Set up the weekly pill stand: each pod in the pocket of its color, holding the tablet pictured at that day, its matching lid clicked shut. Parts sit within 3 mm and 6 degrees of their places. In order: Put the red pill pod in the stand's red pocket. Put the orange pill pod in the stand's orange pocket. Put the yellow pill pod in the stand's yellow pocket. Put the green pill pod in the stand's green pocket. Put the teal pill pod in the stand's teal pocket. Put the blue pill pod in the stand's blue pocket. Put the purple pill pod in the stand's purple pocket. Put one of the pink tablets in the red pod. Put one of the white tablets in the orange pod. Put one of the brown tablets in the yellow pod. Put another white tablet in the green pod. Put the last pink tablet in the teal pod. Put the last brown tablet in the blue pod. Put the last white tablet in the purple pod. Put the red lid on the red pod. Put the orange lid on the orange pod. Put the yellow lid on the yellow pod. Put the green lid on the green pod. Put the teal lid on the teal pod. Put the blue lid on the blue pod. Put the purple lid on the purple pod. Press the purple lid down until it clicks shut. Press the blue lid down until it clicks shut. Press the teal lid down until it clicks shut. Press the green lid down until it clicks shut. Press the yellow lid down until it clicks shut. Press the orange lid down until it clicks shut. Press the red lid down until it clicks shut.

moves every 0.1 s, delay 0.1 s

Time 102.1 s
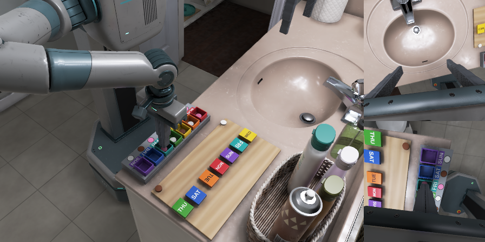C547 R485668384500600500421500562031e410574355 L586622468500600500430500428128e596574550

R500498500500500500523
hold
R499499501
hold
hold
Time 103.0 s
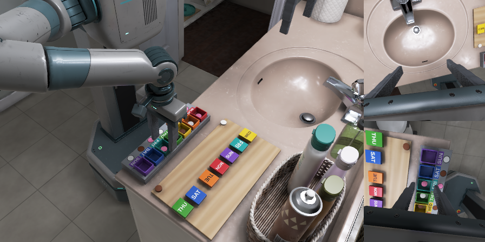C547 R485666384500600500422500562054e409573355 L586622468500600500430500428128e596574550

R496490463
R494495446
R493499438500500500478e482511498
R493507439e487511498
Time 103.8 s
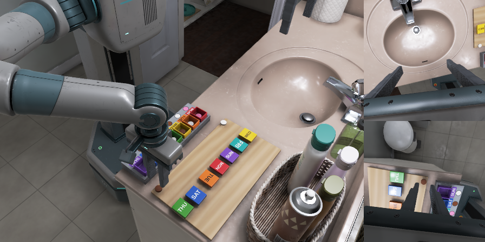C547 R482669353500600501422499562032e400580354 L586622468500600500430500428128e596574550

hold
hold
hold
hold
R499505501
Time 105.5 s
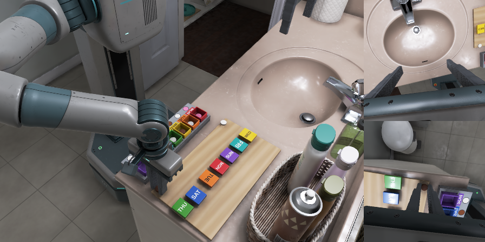C547 R483677353500600500422500563018e401584353 L586622468500600500430500428128e596574550

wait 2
R499493501
R499485502
R498472506e498487503
R497464515e496481505
R494466533e495481505
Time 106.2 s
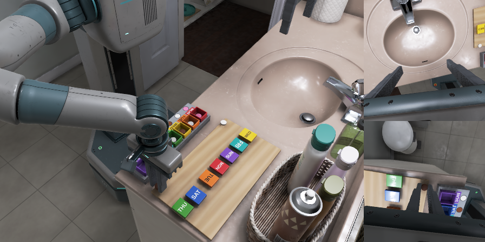C547 R482671354500600500422500563018e399580354 L586622468500600500430500428128e596574550

R491478549e496486504
R490494554500499500500e501492502
R490507549
R494514532
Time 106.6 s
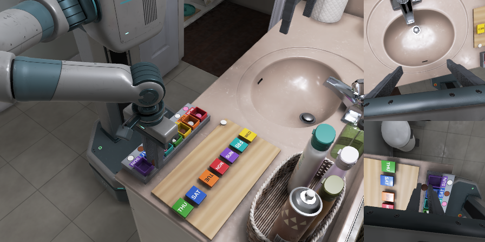C547 R479665370500600499422501562018e398576355 L586622468500600500430500428128e596574550

R497516516
R499511505
hold
hold
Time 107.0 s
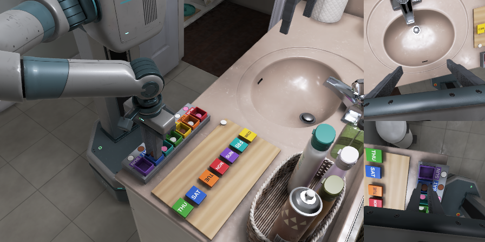C547 R478670376500600500422500562018e400578354 L586622468500600500430500428128e596574550

hold
R499499500500500500536
hold
hold
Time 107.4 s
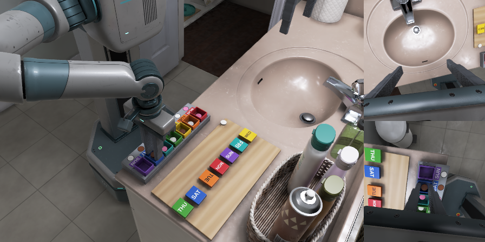C547 R478670376500600500422500562053e399578354 L586622468500600500430500428128e596574550

hold
R500497501
R500494501
R500493501
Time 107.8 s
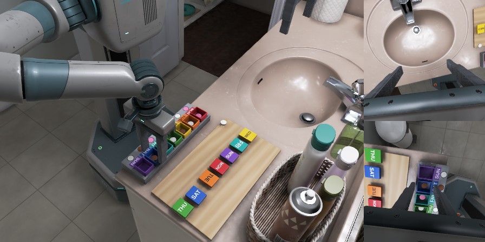C547 R478669376500600500422500562054e399578354 L586622468500600500430500428128e596574550

hold
hold
hold
R499493500
R501488502
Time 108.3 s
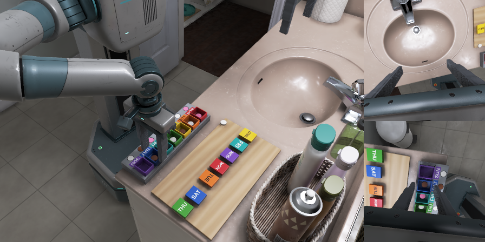C547 R478668376500600500422500562054e399577355 L586622468500600500430500428128e596574550

R511486509
R524489518e533487502
R539493528e552484503
R549496534500500500478e565485506
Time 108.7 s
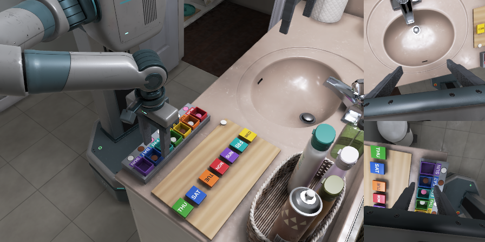C547 R483664379500600500422500562054e408573355 L586622468500600500430500428128e596574550

R554498539
R556499540
R555499540
R556499540e569496519
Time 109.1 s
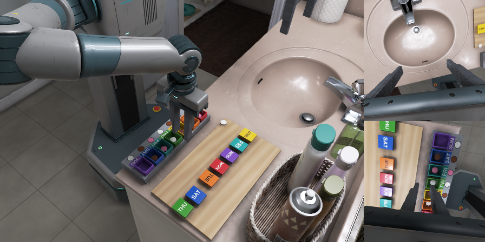C547 R503663393499600500422500562032e433569359 L587622468500600500430500428128e596574550

R556501539e567498522
R554503538e564500525
R547509534
R538514528
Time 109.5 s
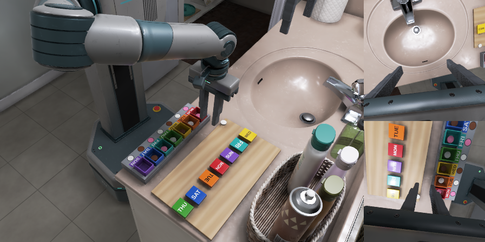C547 R523664407499600500422500562032e455569368 L587622468500600500430500428128e596574550

R523517517500500499500
R511515508
R502510502
R499504500
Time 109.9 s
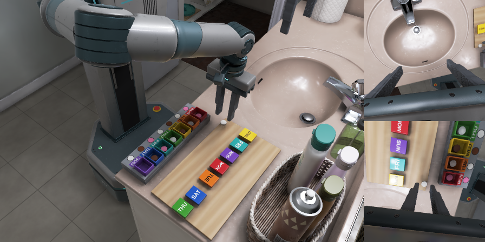C547 R531670413500600500422500562032e463572371 L587622468500600500430500428128e596574550

hold
hold
hold
hold
hold
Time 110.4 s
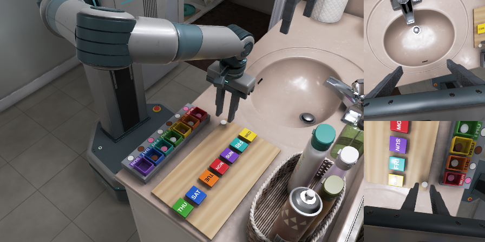C547 R531671412500600500422500562032e463573371 L587622468500600500430500428128e595574550

R498499499
hold
hold
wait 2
R499506501
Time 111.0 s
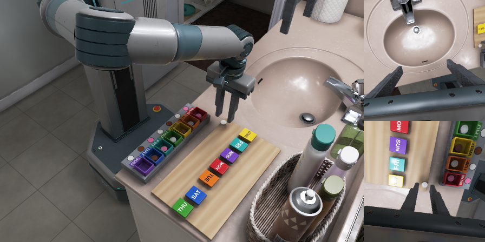C547 R531671412500600500422500562032e463573370 L587622468500600500430500428128e595574550

R499512501
R498516501
R499515500
R499510500
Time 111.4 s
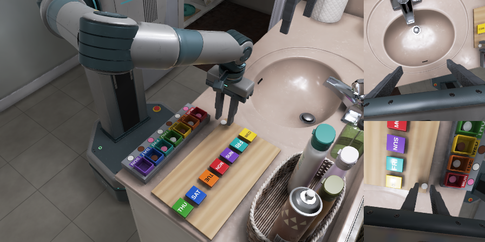C547 R531676412500600500422500562032e464576370 L587622468500600500430500428128e596574550

R499506500
hold
hold
hold
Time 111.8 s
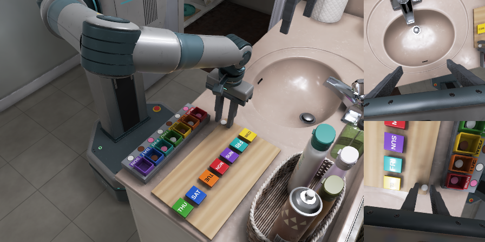C547 R531677412500600500422500562032e465577370 L587622468500600500430500428128e596574550

R498499500500500500483
hold
hold
R499499500
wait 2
R499493500
R498485499
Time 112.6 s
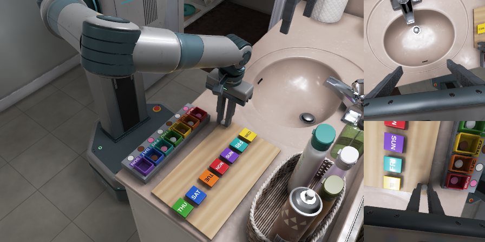C547 R531677412500600500422500562018e465577370 L587622468500600500430500428128e595574550

R492473495
R483466489e477479494
R469467478
R456476468
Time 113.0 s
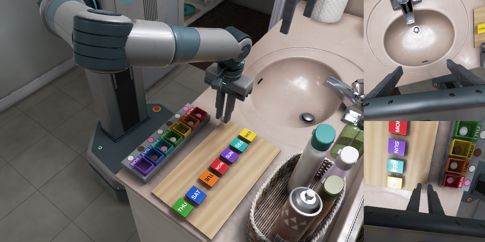C547 R528668410500600500422500562018e457570368 L587622468500600500430500428128e596574550

R447487462
R445494460e438501478
R444498459e437504481
R444499459e435506484
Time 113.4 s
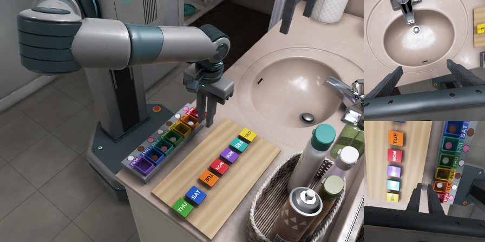C547 R510664396501600500422500562018e434569360 L586622468500600500430500428128e596574550

R444499459e435509487
R444500460e434511490
R444500460e434512494
R445502460
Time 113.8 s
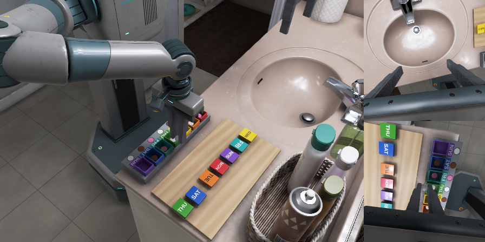C547 R490663382501600500422500562018e409573355 L586622468500600500430500428128e596574550

R450505463
R457510469
R473514480
R487515491
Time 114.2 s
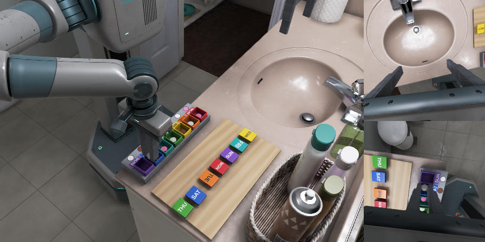C547 R473666369501600500422500562018e390579355 L586622468500600500430500428128e596575550

R497510498
hold
hold
hold
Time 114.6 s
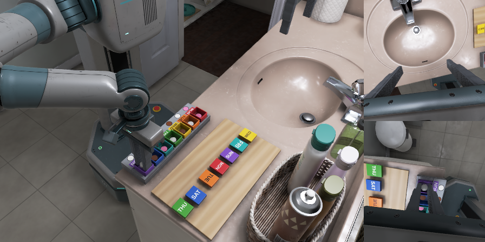C547 R472670367500600500422500562018e390581355 L586622468500600500430500428128e596574550

hold
hold
R500500502
hold
R500499502
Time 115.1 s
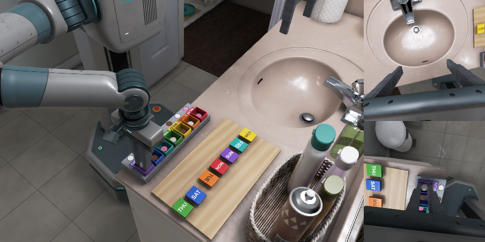C547 R472670368500600500422500562018e390581355 L586622468500600500430500428128e596574550

hold
R500499501
hold
hold
R499499501500501500536
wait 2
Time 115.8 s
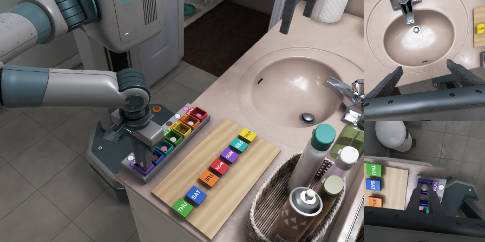C547 R472670368500600500422500562035e391581355 L586622468500600500430500428128e596574550

hold
R500497501
R500494501e503494501
R500493501
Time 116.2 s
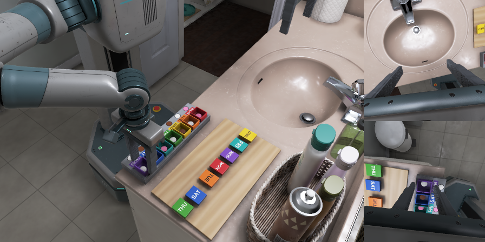C547 R472669368500600500422500563054e391580355 L586622468500600500430500428128e596574550

hold
hold
hold
R499499500500500500460
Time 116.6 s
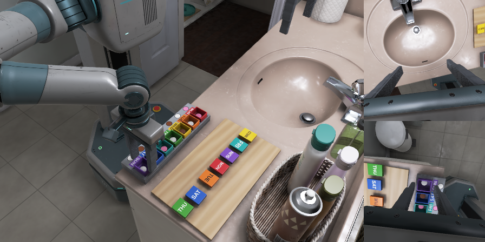C547 R472668368500600500422500563054e391579355 L586622468500600500430500428128e596574550

R499499500500500500460
R499499501500500500464
R500499501
R500500501
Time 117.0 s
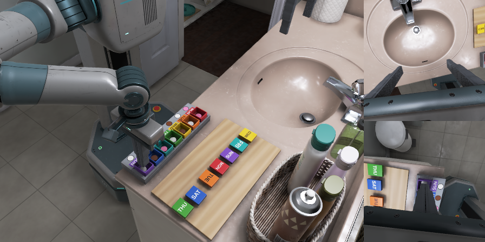C547 R472668368500600500422500563000e390579355 L586622468500600500430500428128e596574550

R499505499
R498510498
R498513498
R499512499
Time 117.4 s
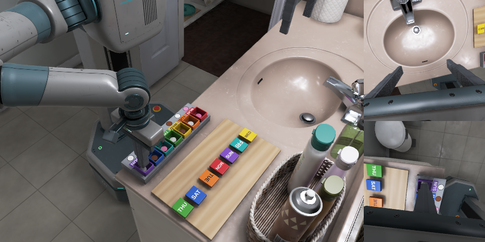C547 R472670367500600500422500563000e391581355 L586622468500600500430500428128e596574550

R499509500
R499506500
R500502502
R501501503
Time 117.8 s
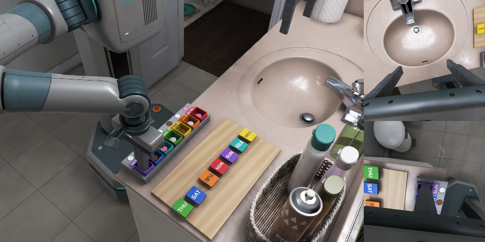C547 R472673367500600500422500563000e391582355 L586622468500600500430500428128e596574550

R501501504
R501500504
R500495504
R500488503
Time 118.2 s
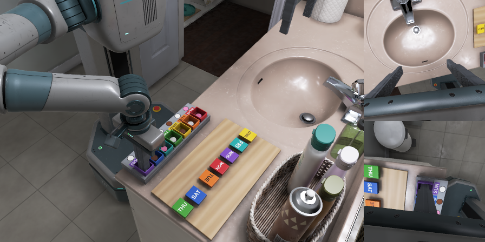C547 R472673368500600500422500563000e392582354 L586622468500600500430500428128e596575550

R500483502
R499483501500500499540
R499489501500500500540
R499495501500500500540
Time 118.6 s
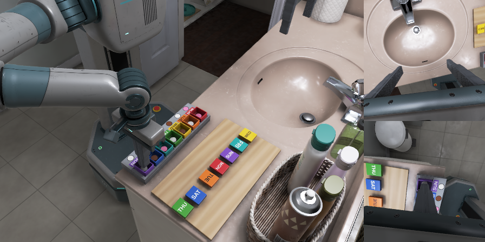C547 R472668368500600500422500563028e390580355 L586622468500600500430500428128e596574550

R500498501500500500514
hold
hold
R499493500
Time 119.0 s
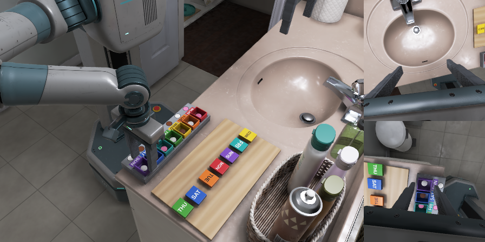C547 R472668368500600500422500563054e390580355 L586622468500600500430500428128e596574550

R502487500
R515483501e516488500
R531483502e535484499
R549488502e553484498
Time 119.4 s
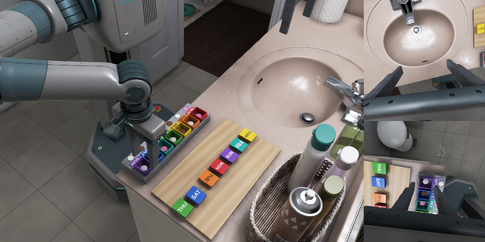C547 R477663368500600500422500563054e395576355 L586622468500600500430500428128e596574550

R560493503500501500503e565488499
R566497503e570492501
R568499503e571496504
R568501503e570500507
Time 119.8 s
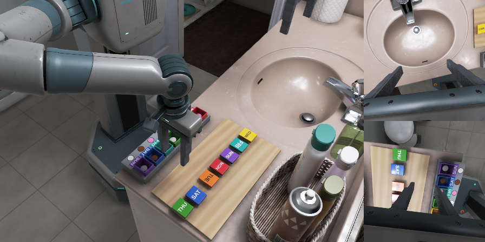C547 R499661369499600501423499563057e418572356 L587622468500600500430500428128e596574550

R566505502499501499500
R558512502
R547520502
R528522501
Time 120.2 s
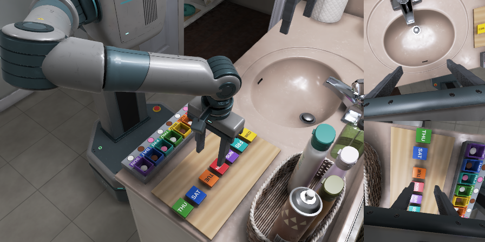C547 R521665370499600500423499564057e439575359 L587622468500600500430500428128e596574550

R512519500
R502511499
hold
R498501500
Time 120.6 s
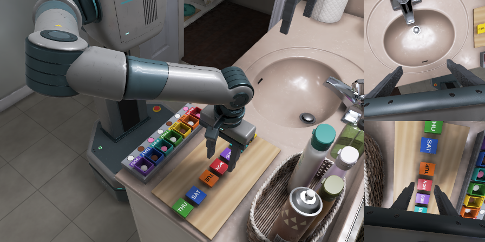C547 R524670370500600500423500564057e443578359 L586622468500600500430500428128e596574550

hold
hold
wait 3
R499499500
hold
